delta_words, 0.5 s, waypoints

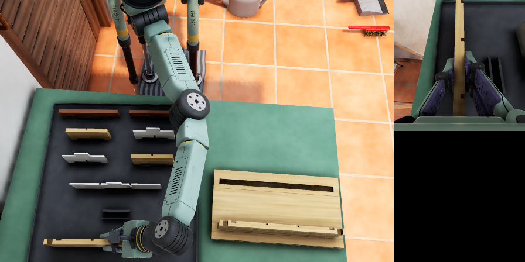R -212 977 78, -71 71 0, 0 0 100, 15. Base. Camera 1048, 2 93 38, 100 -2 0

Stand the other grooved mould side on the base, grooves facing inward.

R right 23 up 60 away 7 ccw 14 close 15 B500500500
